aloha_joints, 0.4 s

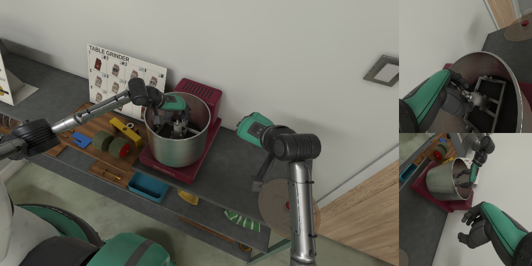R joints 20 62 9 118 80 -77 -53, 474 -329 359, 53 -21 -82, 37 93 -1, 26, tips 15 26 124, 21 67 125, 4 67 125, -13 68 122, -27 70 109. L joints 57 14 -51 89 38 -71 10, 557 -58 233, 14 -1 -99, -72 68 -11, 35, tips 15 -21 124, 21 -71 125, 4 -72 125, -12 -67 122, -28 -69 110. Torso joints 337. Base. Camera 68 -275 833, 60 16 -78, 34 -94 8
[0.987, 0.236, -0.896, 1.556, 0.667, -1.241, 0.175, 0.37, 0.015, -0.021, 0.124, 0.021, -0.071, 0.125, 0.004, -0.072, 0.125, -0.012, -0.067, 0.122, -0.028, -0.069, 0.110, 0.342, 1.090, 0.157, 2.067, 1.404, -1.347, -0.933, 0.27, 0.015, 0.026, 0.124, 0.021, 0.067, 0.125, 0.004, 0.067, 0.125, -0.013, 0.068, 0.122, -0.027, 0.070, 0.109, 0.337, 0.000, 0.000, 0.000]

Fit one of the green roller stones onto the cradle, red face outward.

[0.952, 0.392, -0.810, 1.825, 0.590, -1.180, 0.265, 0.88, 0.015, 0.005, 0.124, 0.021, -0.098, 0.125, 0.004, -0.099, 0.125, -0.012, -0.099, 0.122, -0.028, -0.098, 0.105, 0.347, 1.091, 0.153, 2.069, 1.404, -1.348, -0.929, 0.27, 0.015, 0.026, 0.124, 0.022, 0.067, 0.125, 0.004, 0.068, 0.125, -0.013, 0.068, 0.122, -0.027, 0.071, 0.109, 0.336, 0.000, 0.000, 0.000]
